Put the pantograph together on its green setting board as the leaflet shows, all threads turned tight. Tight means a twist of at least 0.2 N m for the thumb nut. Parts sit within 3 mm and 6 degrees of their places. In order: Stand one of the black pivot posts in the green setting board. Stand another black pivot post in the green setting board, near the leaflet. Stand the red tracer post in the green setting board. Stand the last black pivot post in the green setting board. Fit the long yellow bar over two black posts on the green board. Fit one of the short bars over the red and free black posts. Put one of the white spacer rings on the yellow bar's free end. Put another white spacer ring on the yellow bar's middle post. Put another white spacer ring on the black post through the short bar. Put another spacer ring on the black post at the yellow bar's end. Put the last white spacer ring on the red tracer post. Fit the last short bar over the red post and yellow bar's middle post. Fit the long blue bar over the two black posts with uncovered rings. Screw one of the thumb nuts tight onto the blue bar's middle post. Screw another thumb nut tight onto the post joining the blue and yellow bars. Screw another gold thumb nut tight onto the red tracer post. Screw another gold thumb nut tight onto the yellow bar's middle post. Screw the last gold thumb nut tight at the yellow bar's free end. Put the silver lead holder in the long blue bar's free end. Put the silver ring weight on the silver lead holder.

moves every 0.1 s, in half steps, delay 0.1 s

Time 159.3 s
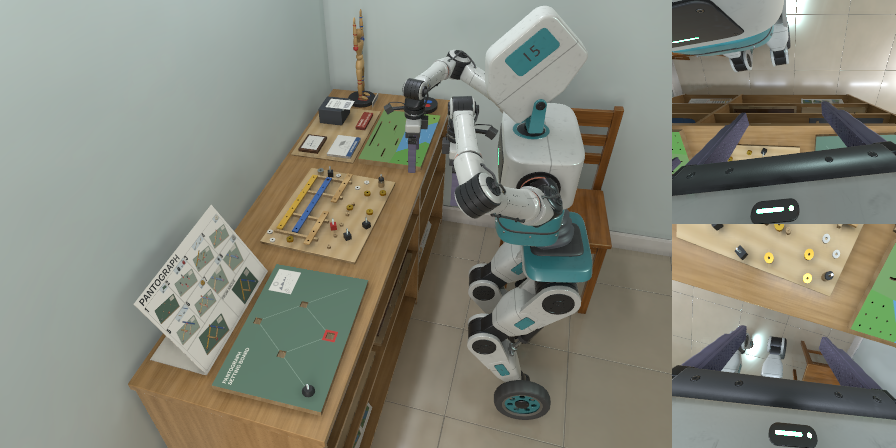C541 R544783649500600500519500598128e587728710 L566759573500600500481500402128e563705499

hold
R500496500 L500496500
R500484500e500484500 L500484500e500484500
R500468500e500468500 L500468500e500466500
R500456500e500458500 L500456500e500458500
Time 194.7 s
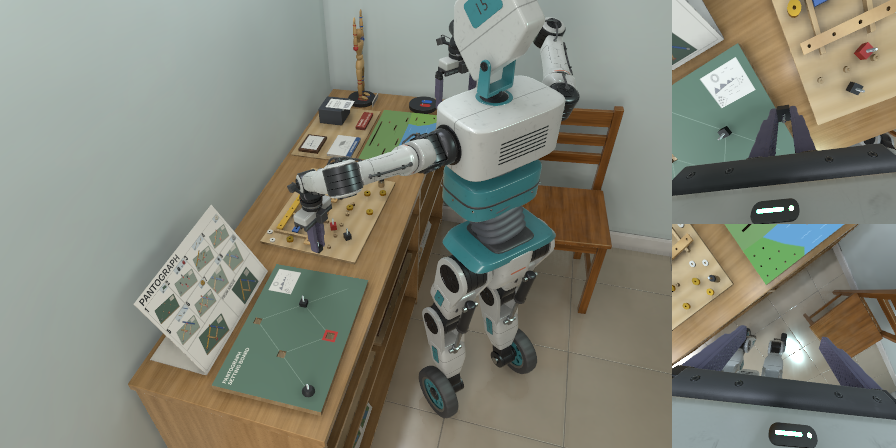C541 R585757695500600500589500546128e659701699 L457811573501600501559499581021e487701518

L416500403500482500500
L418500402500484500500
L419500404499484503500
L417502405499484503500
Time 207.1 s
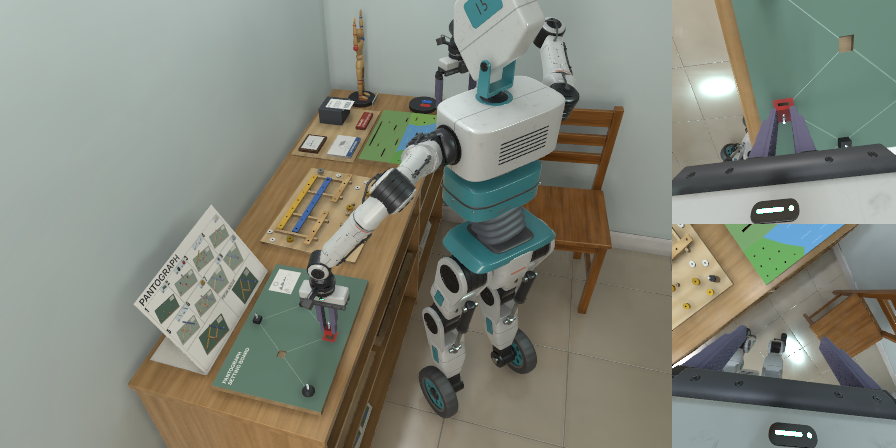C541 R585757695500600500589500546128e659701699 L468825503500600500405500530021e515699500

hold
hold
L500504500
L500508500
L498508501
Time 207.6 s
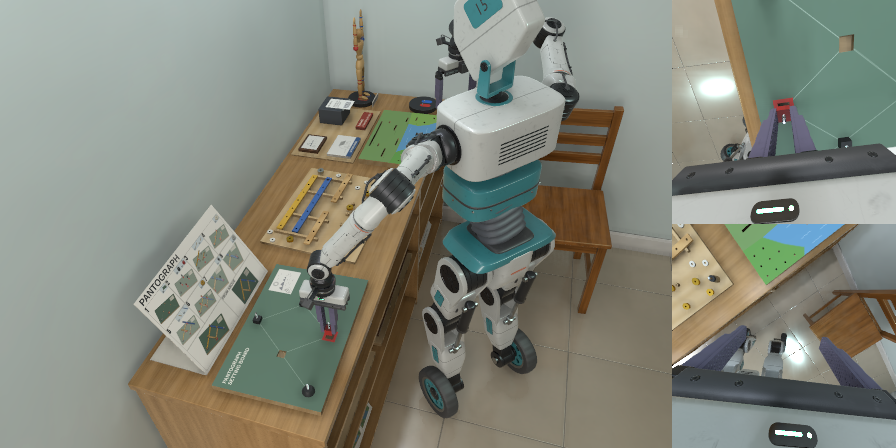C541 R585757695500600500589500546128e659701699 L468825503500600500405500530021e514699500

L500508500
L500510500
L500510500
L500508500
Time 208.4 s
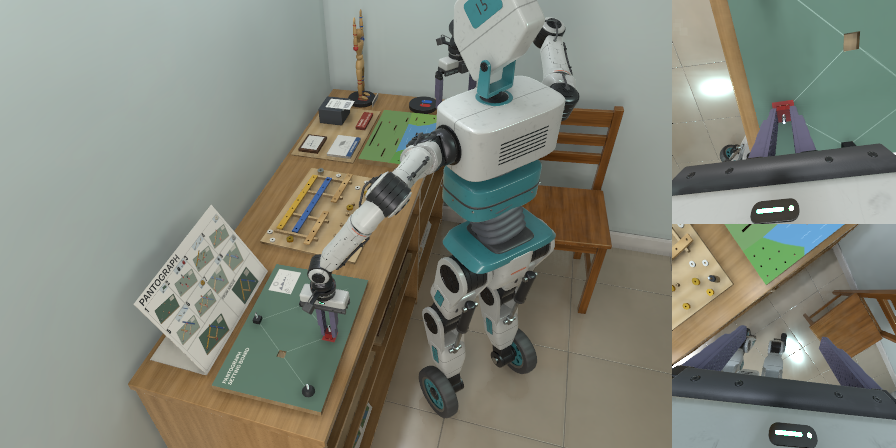C541 R585757695500600500589500546128e659701699 L468829503500600500405500530021e512701500

L500510500
hold
L500500500
hold
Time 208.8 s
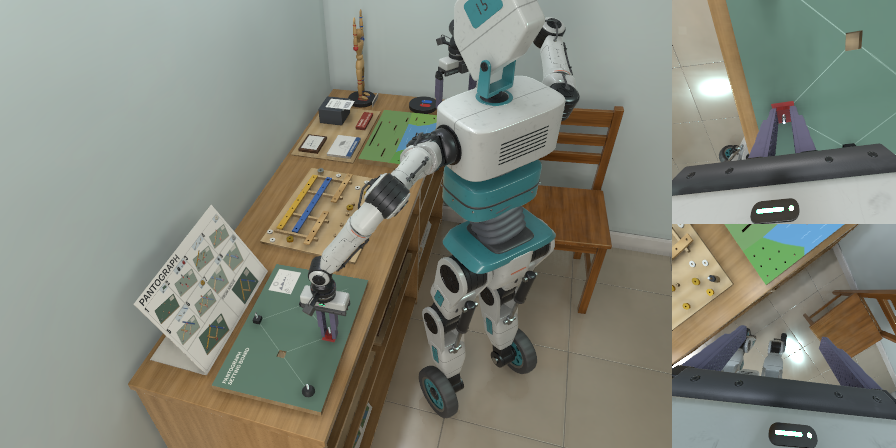C541 R585757695500600500589500546128e659701699 L468831503500600500405500530021e512702500

hold
hold
hold
hold
L500500500500500500515
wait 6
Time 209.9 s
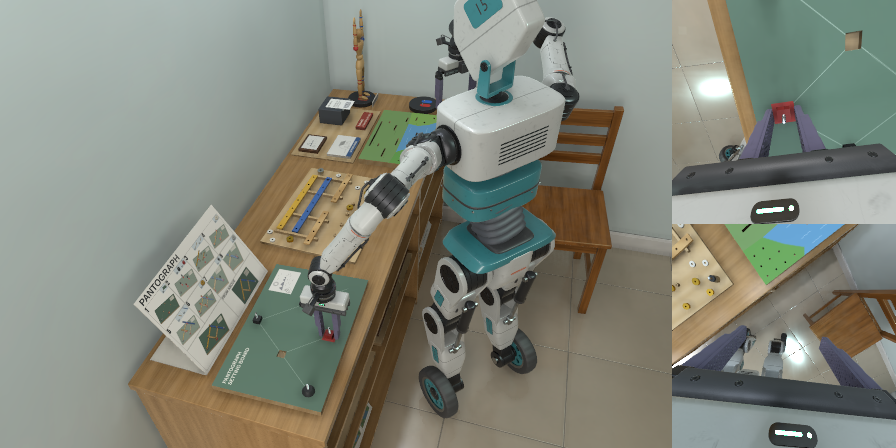C541 R585757695500600500589500546128e659701699 L468831503500600500405500530036e511702501

L500490500
L500478500
L500462500
L501448502
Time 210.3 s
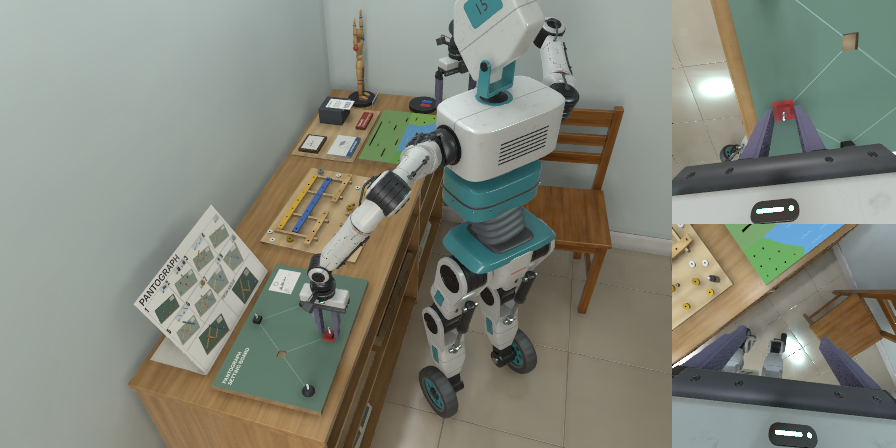C541 R585757695500600500589500546128e659701699 L468826503500600500405500530036e513699501

L503446512500502500500
L503450527500506500500
L506464552500512500500e491454525
L511482578500518500500
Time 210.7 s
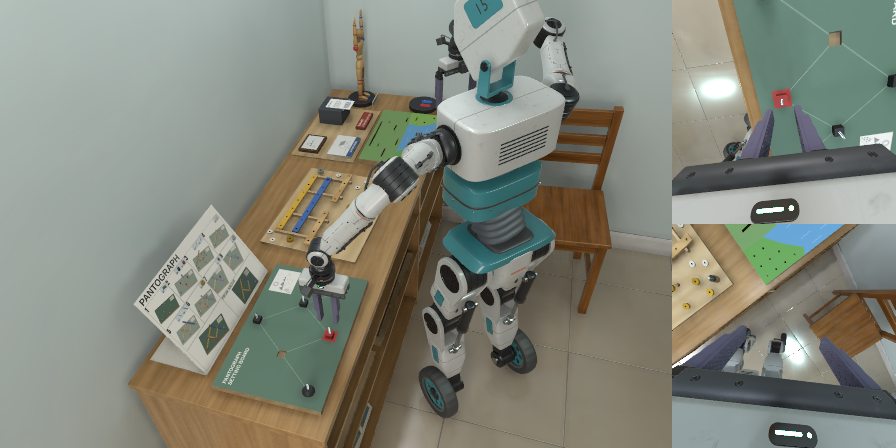C541 R585757695500600500589500546128e659701699 L468816508500600499406500534036e517692502

L514494600500524500500
L516498615502526499500e456478536
L517500623502528499500e454488535
L518502625500528500500e451500533
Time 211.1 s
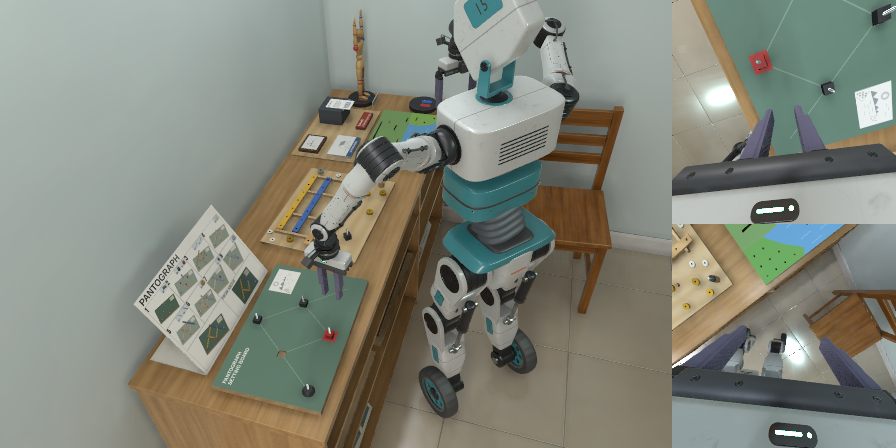C541 R585757695500600500589500546128e659701699 L471814530500600499414500550036e509684510

L518502625500528500500
L518500625502528499500
L518500625502528499500
L518502625502530499500
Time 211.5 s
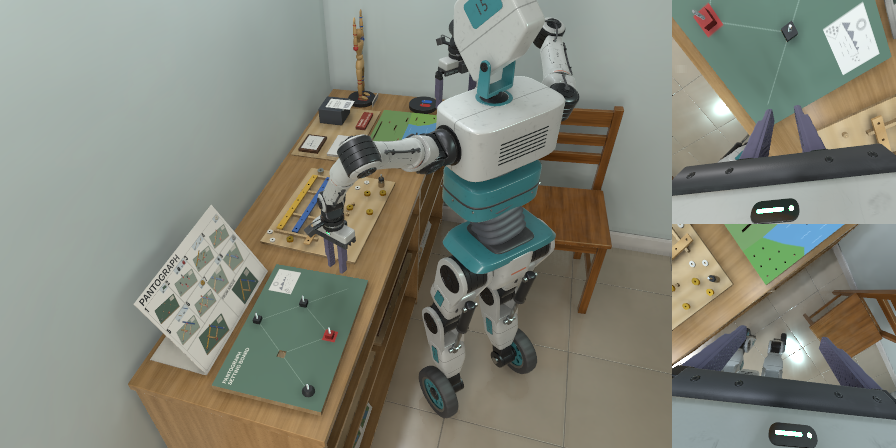C541 R585757695500600500589500546128e659701699 L476814562500600499429500570036e494688519

L518502625502530499500
L517500623500528500500
L516500621500528500500
L515500618502526499500
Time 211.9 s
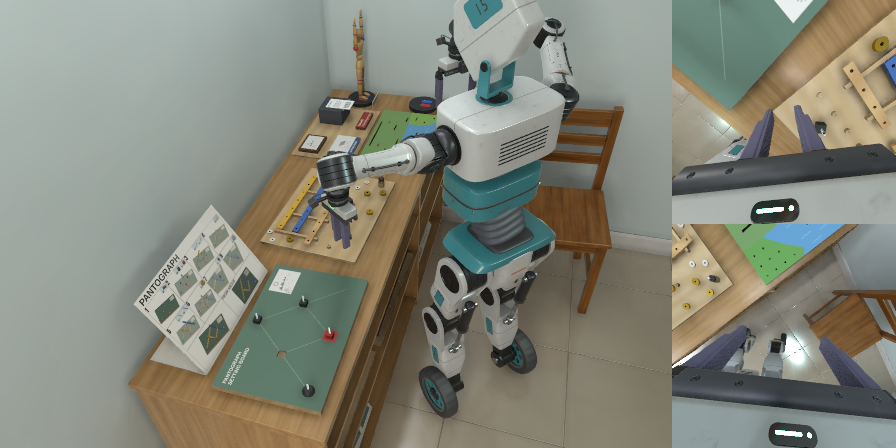C541 R585757695500600500589500546128e659701699 L480814589500600499446501584036e479706527

L514502600503522501500
L512506580503518501500
L507510553500512500500
L503514529500506500500
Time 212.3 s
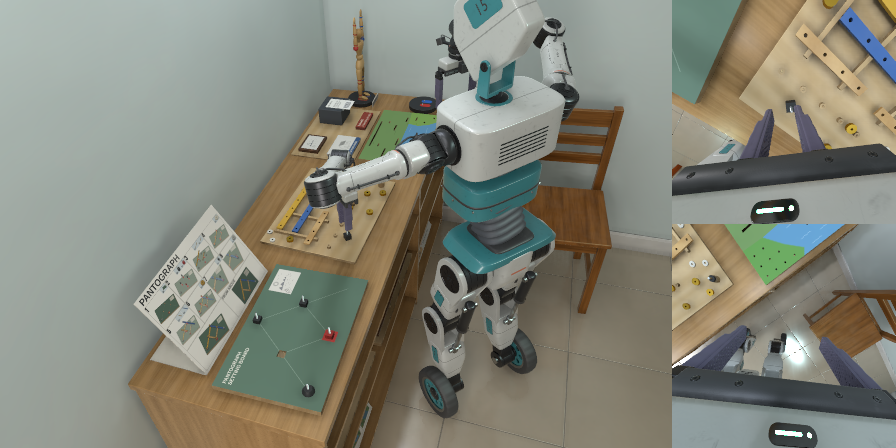C541 R585757695500600500589500546128e659701699 L482815606500600500458500591036e472721535

L503514512
L501512502
hold
L500502500500502500500
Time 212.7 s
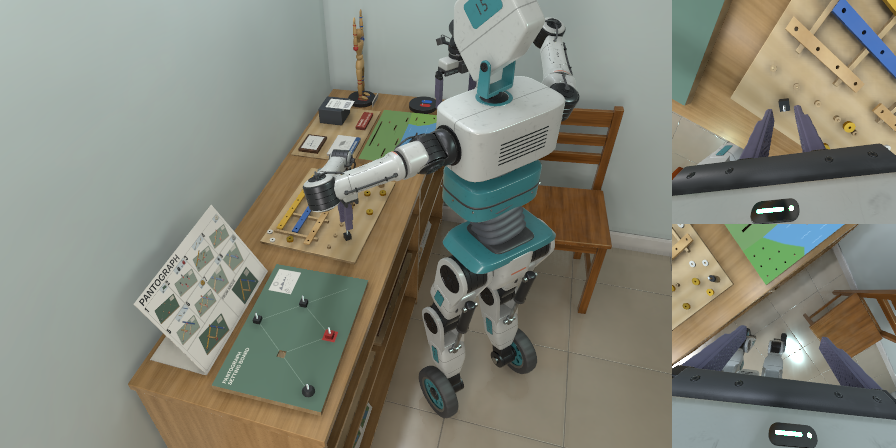C541 R585757695500600500589500546128e659701699 L483818609500600499459500591036e471727539

hold
hold
L500512500
L500526500502498499500
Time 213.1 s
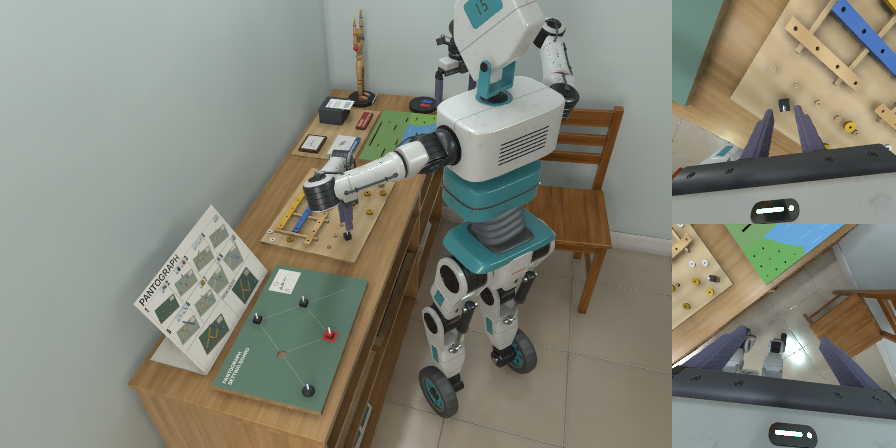C541 R585757695500600500589500546128e659701699 L483818609500600499460500592036e471727539

L500538500
L500542500
L501538502
L500530500
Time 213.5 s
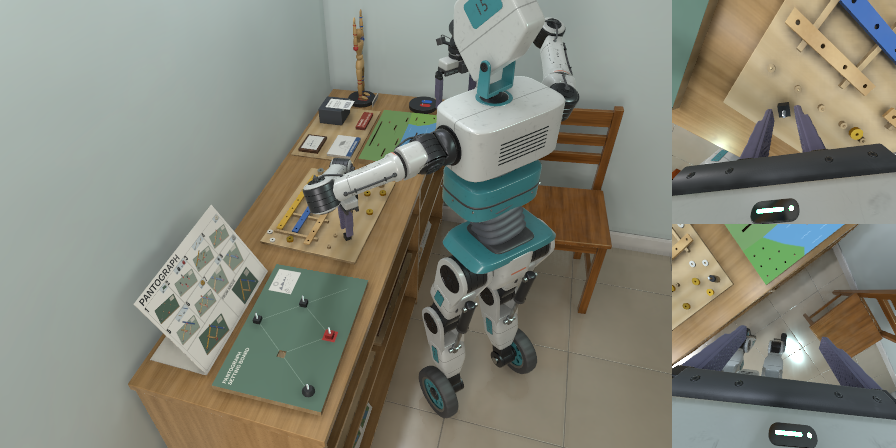C541 R585757695500600500589500546128e659701699 L483826609500600500459500591036e471730540

L500520500
L500510500
L500504500
hold
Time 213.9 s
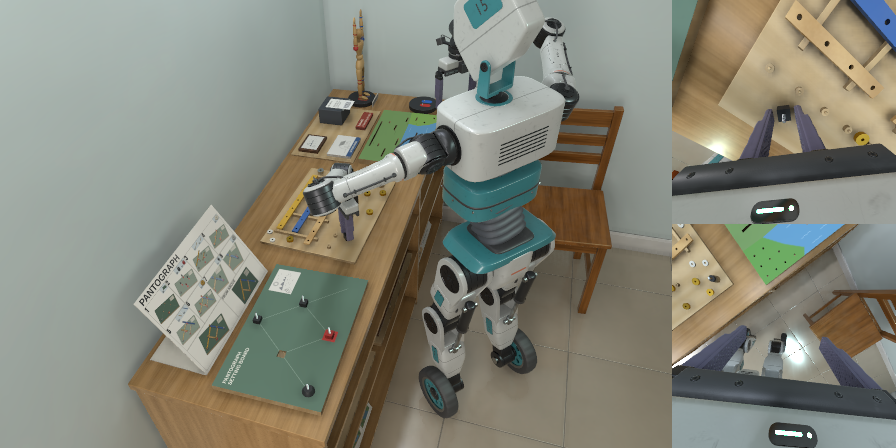C541 R585757695500600500589500546128e659701699 L483830609500600500459500591036e471733541

hold
L500500500501500502480
hold
hold
hold
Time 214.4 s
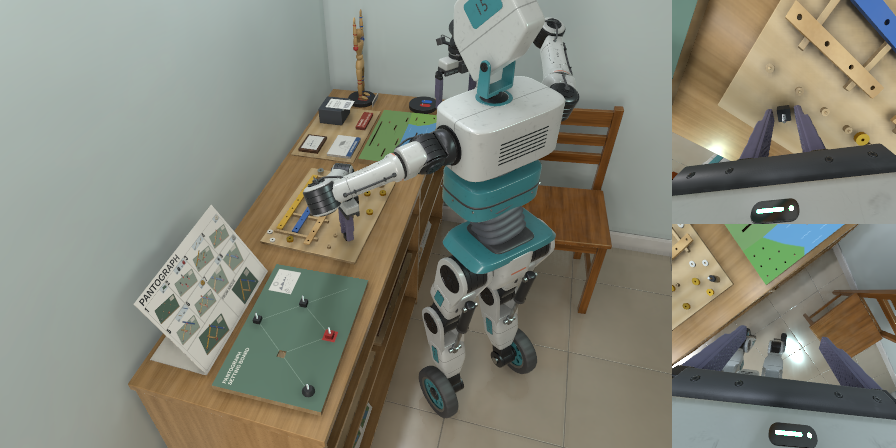C541 R585757695500600500589500546128e659701699 L483830609499600501459499591036e471733541

hold
hold
hold
L500500500500500500493
hold
L500500500500500500504
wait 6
L500490500
L499476498
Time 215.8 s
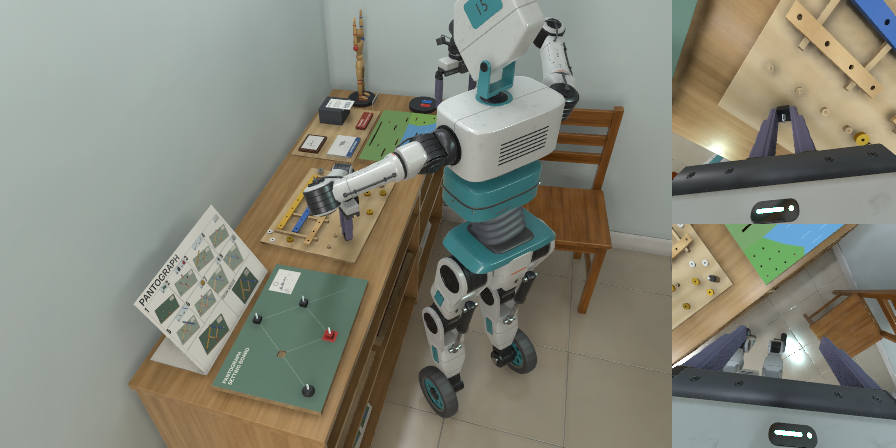C541 R585757695500600500589500546128e659701699 L483830609499600501459499591021e471733541

L497460493499504498500
L492448482499510498500
L484440461500522500500
L475440439500534500500
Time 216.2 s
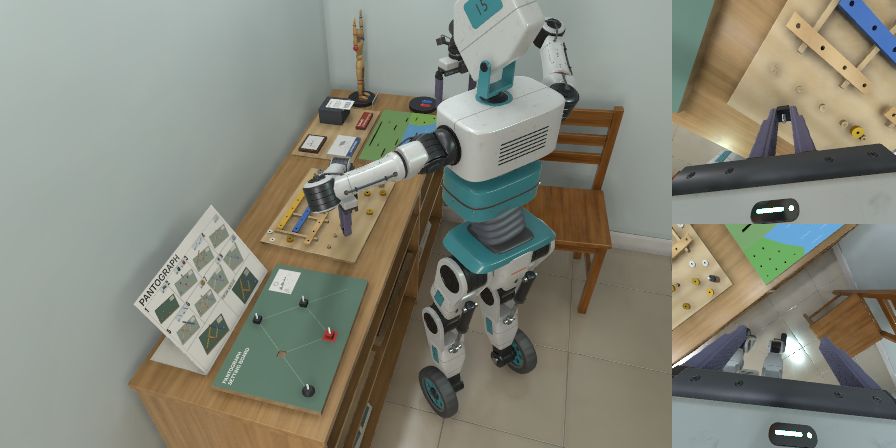C541 R585757695500600500589500546128e659701699 L482822607500600500463500593021e471726538

L466454414499546498500e544398438
L459468398499556498500
L454482389500562500500
L452496386498564501500
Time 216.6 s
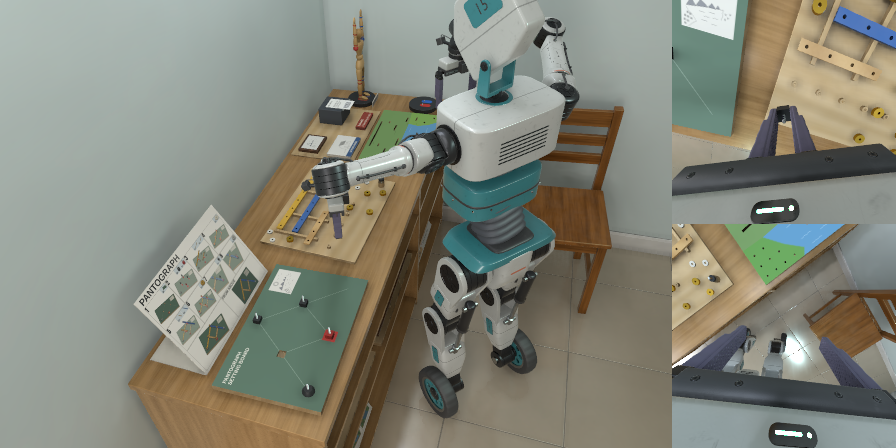C541 R585757695500600500589500546128e659701699 L475812589500600501496499600021e480704525

L452500386498564501500
L451500384498564501500
L451500384498566501500e544480471
L452500386498566501500
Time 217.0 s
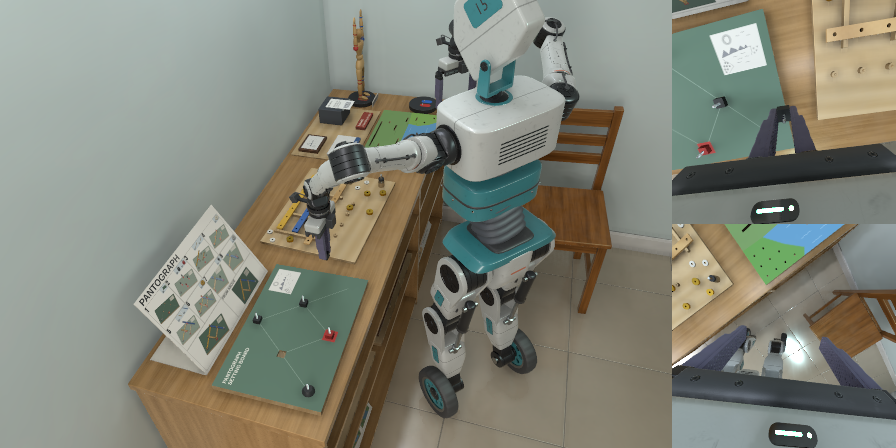C541 R585757695500600500589500546128e659701699 L464811564500600500543500590021e492690519

L452500386499566498500
L451498384497566499500
L452500386498566501500
L452500386498566501500e523536467
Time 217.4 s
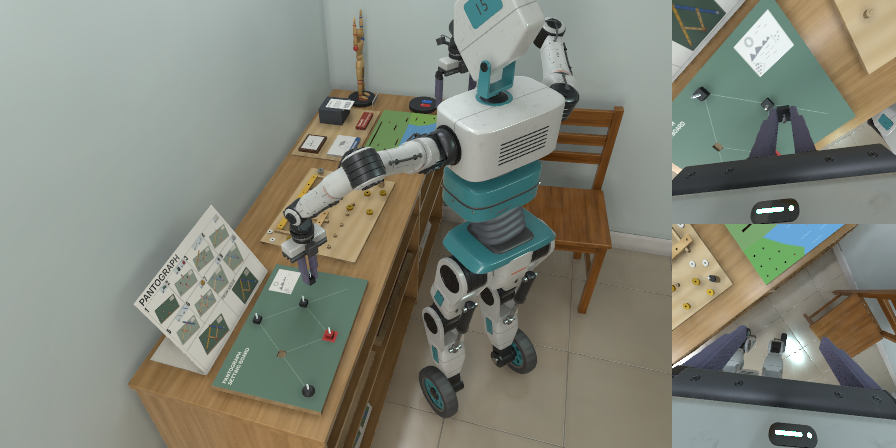C541 R585757695500600500589500546128e659701699 L453811538500600500580500559021e500691512

L452500386498566501500
L452502386498564501500
L454510389498562501500
L456518395498560501500
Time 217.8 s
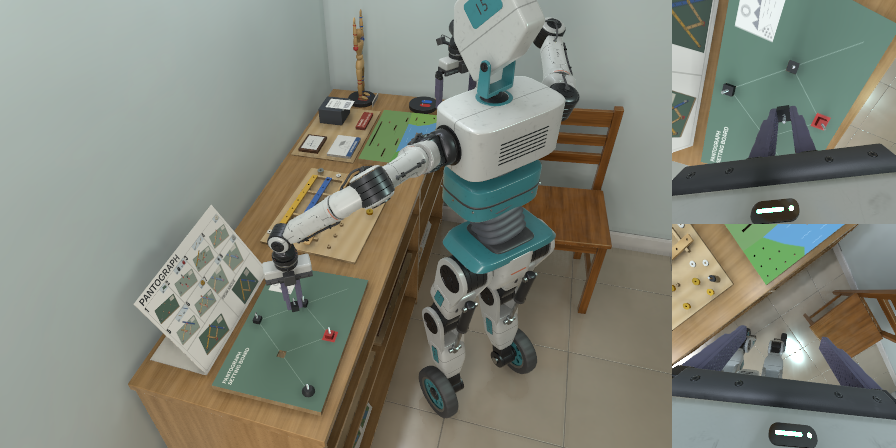C541 R585757695500600500589500546128e659701699 L442811513500600500599500514021e503700505

L462530410498552501500
L471540430498540501500
L480542456498526501500
L488538477498516501500
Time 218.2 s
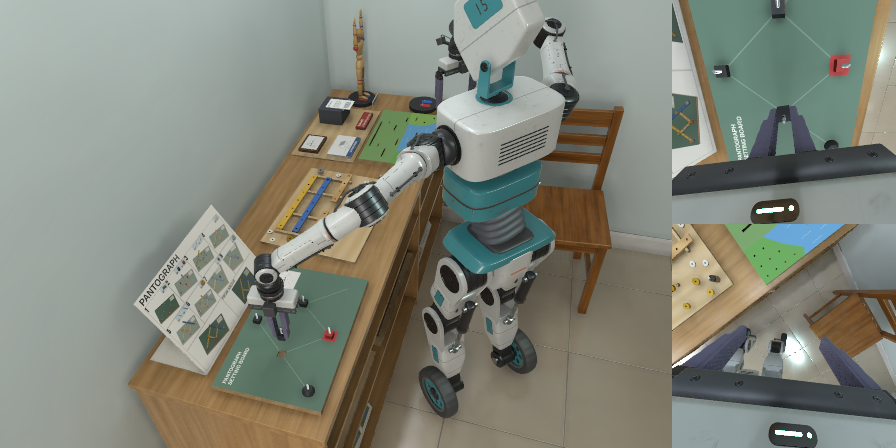C541 R585757695500600500589500546128e659701699 L434818493500600501597500476021e499714505

L494528490
L497520497
hold
hold
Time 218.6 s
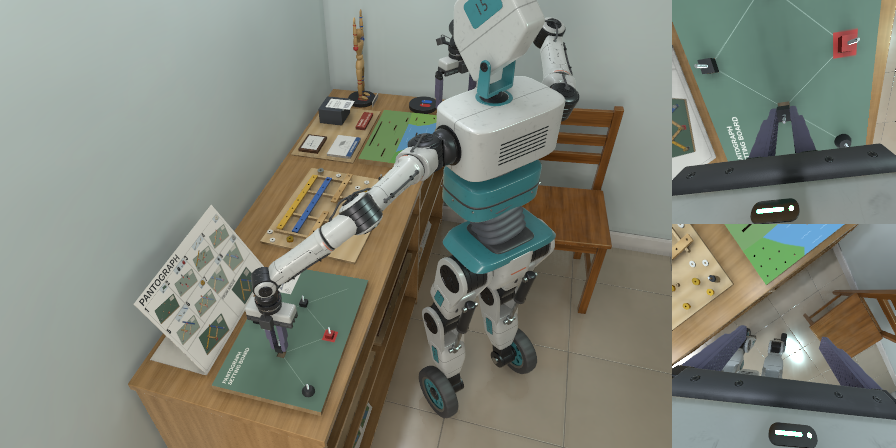C541 R585757695500600500589500546128e659701699 L433825490500600500595500470021e496720507

hold
L502502499
L502506499
L502508499
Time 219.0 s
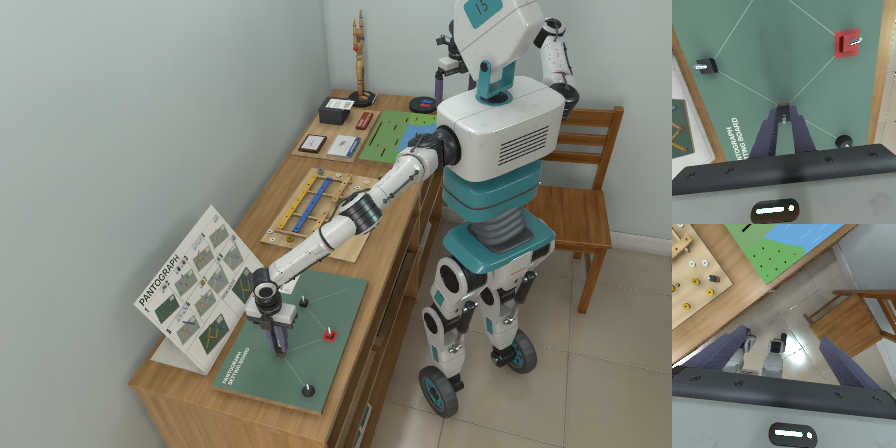C541 R585757695500600500589500546128e659701699 L433825490500600500595500470021e496720507

L502510499
L500510500
L500508500
L501508502
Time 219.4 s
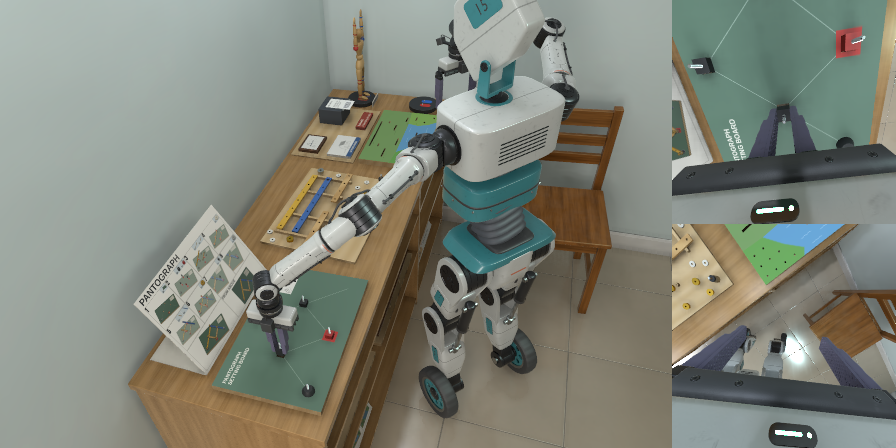C541 R585757695500600500589500546128e659701699 L433827489500600500595500470021e495721507

L501508502
L500510500
L499510498
L500508500
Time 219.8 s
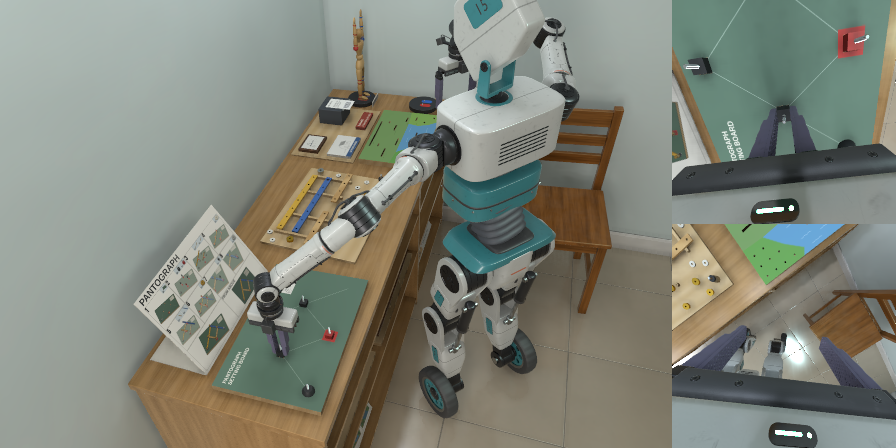C541 R585757695500600500589500546128e659701699 L433829490500600500595500470021e495722507

L500508500
L500508500
hold
L500502500
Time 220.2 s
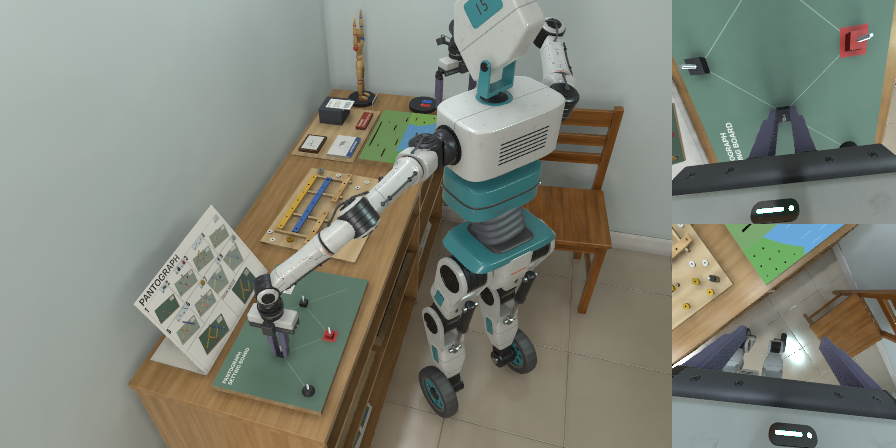C541 R585757695500600500589500546128e659701699 L433830489500600500595500470021e494724508

hold
hold
L500502500501500502515
hold
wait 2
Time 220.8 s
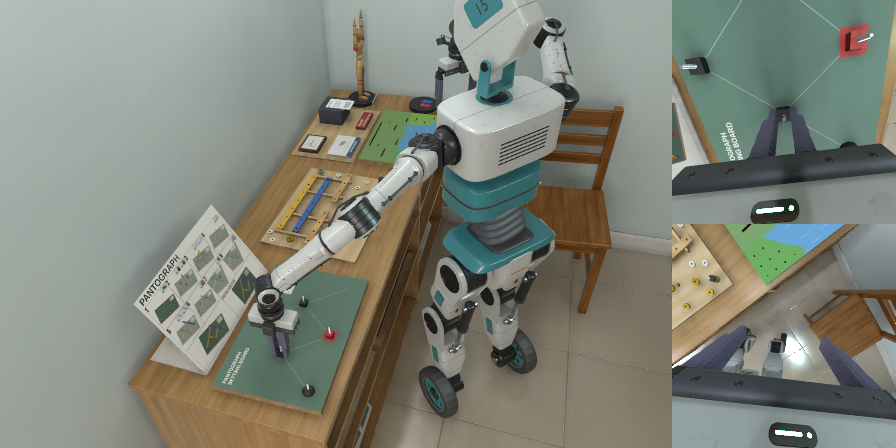C541 R585757695500600500589500546128e659701699 L433830489499600500595501470030e495724508

hold
hold
L500494500
L500482500
L500466500e511484491
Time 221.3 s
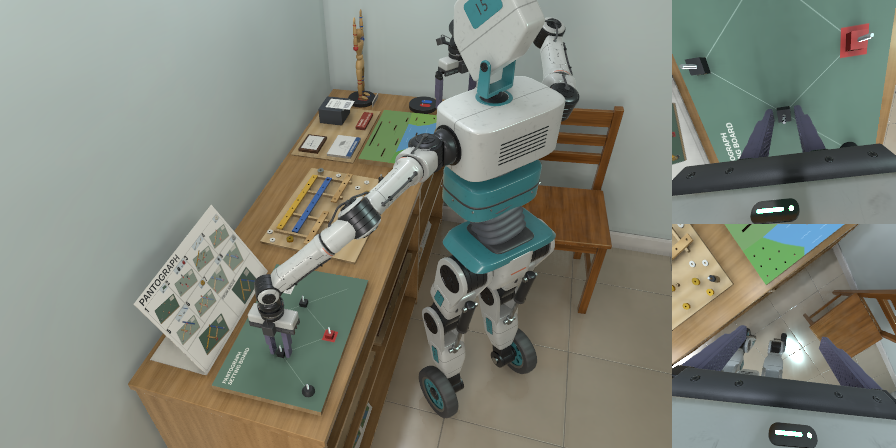C541 R585757695500600500589500546128e659701699 L433830490499600500595501470036e495723507

L500450500
L502444510
L502448525
L501460549
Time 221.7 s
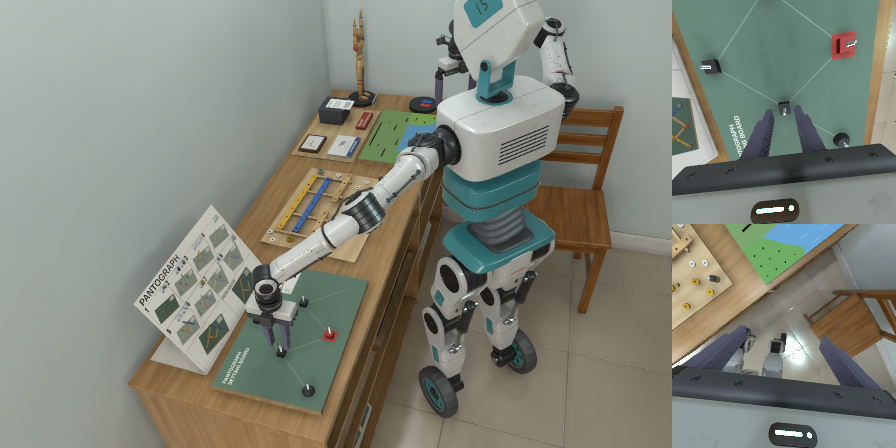C541 R585757695500600500589500546128e659701699 L433820490499600500595501470036e498717505

L501478580500502500500
L502494603
L503500620e486484512
L502500629502502499500
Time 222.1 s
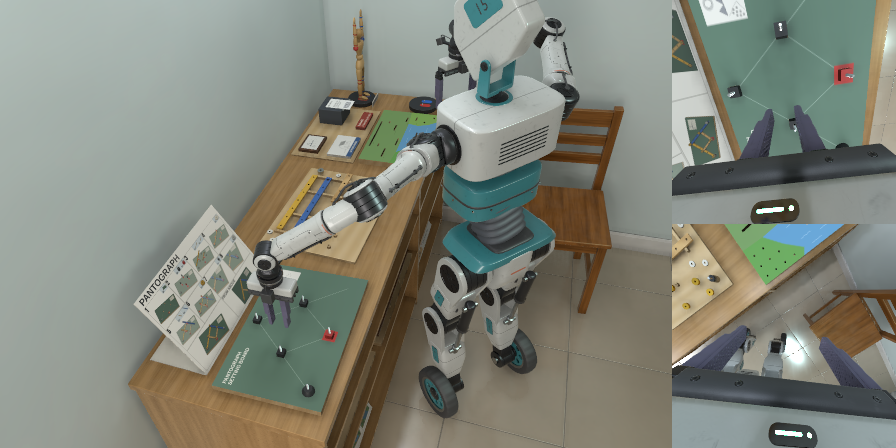C541 R585757695500600500589500546128e659701699 L433814507499600499595501469036e499708506

L502500629
L502500629
L503500631502502499500
L503500631e461518531
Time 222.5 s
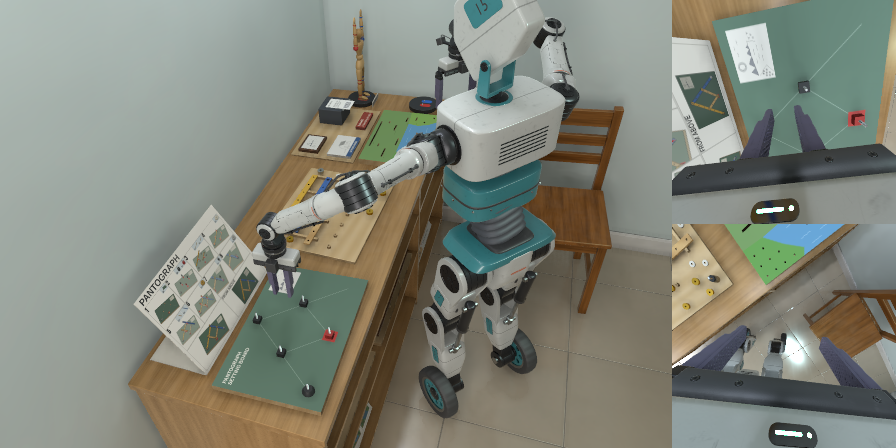C541 R585757695500600500589500546128e659701699 L434814535499600500595501468036e493706511

L503502631e458528535
L503500631500502500500e453534543
L503500631
L502500629
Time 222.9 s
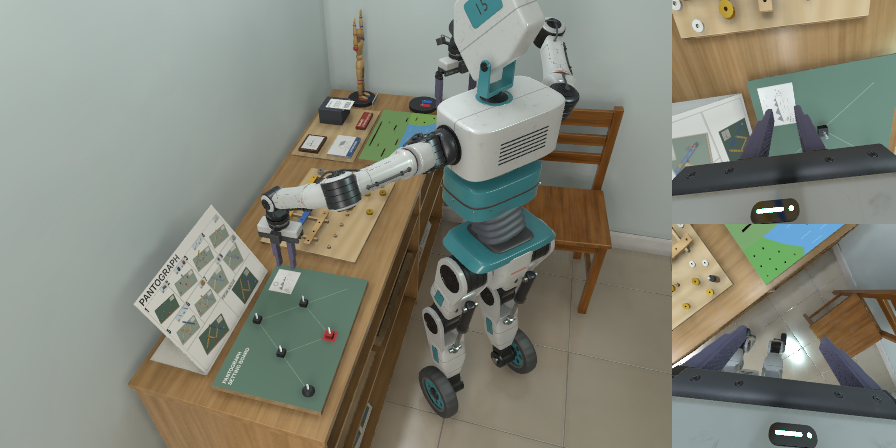C541 R585757695500600500589500546128e659701699 L435814565500600500594500466036e483711520

L502500629502502499500
L502500629
L503500631501502502500
L501500632501502502500
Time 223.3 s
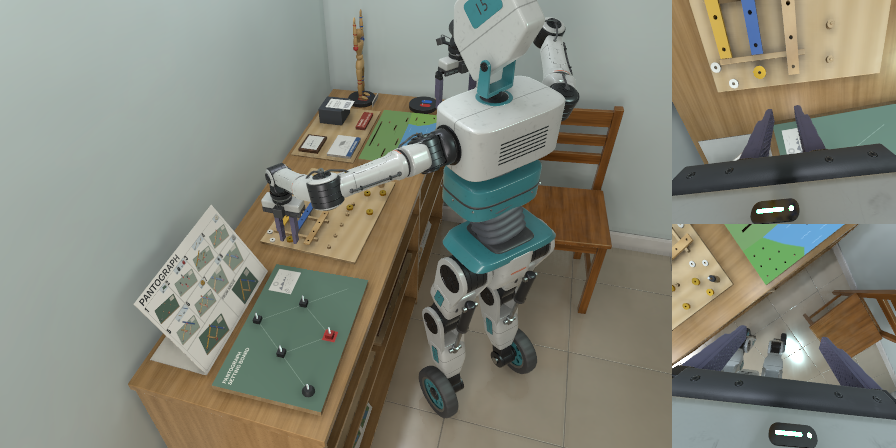C541 R585757695500600500589500546128e659701699 L435814594500600500594500465036e473722534

L501500632
L503500631e478540607
L502500629501502502500e486532612
L502500629e495526617
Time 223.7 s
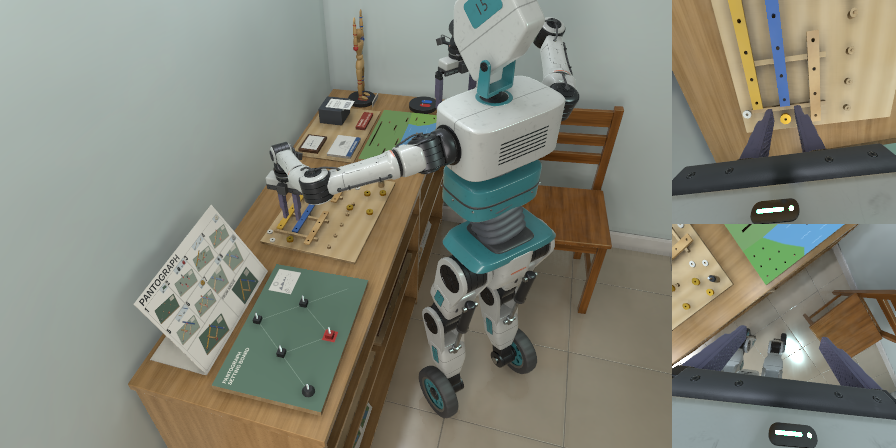C541 R585757695500600500589500546128e659701699 L436815623500600500594500465036e467732556

L503500627501502502500
L501500617
L502504597501502502500
L501508569
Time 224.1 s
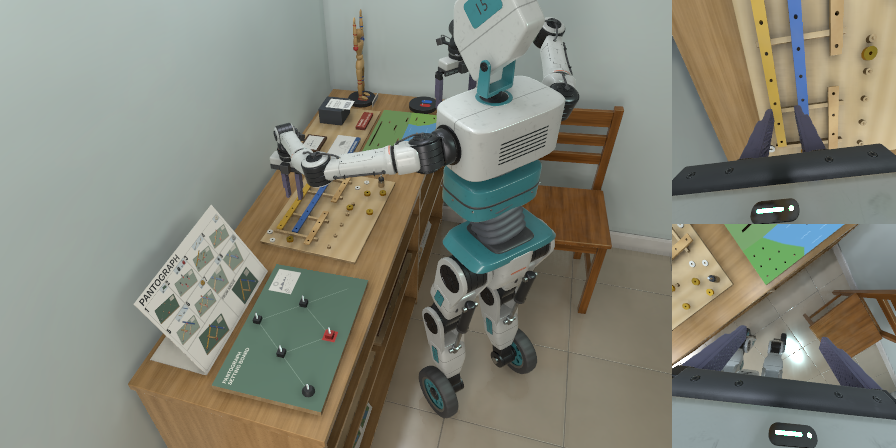C541 R585757695500600500589500546128e659701699 L437814653500600500593500463036e469738588

L498514542
L498516520
L499514507
L498508501
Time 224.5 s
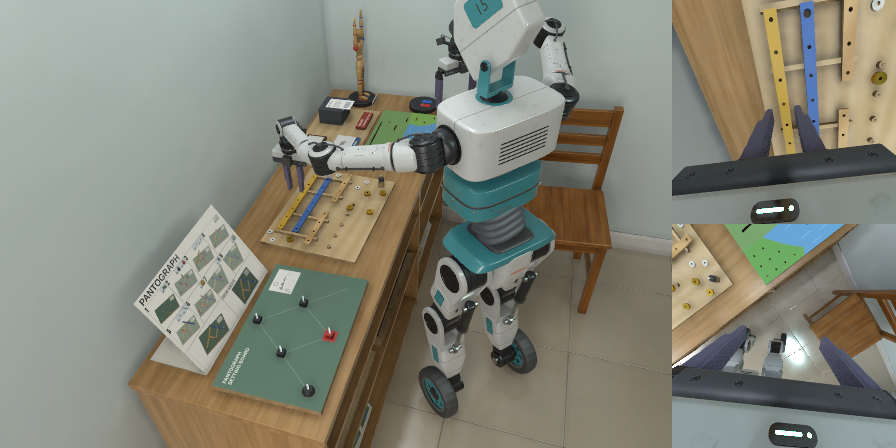C541 R585757695500600500589500546128e659701699 L437817662499600500593501463036e472739596

hold
hold
L502514499
L502528499499502498500
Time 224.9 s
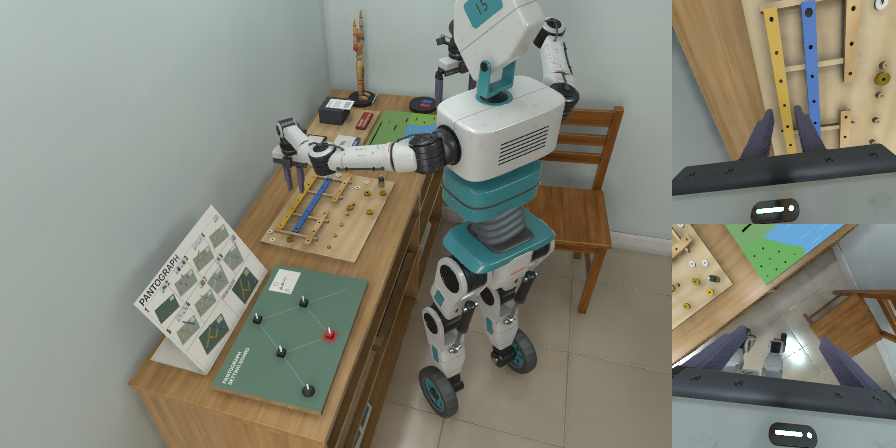C541 R585757695500600500589500546128e659701699 L437818662499600500593501463036e472739596

L500538500
L500542500
L500538500
L500530500
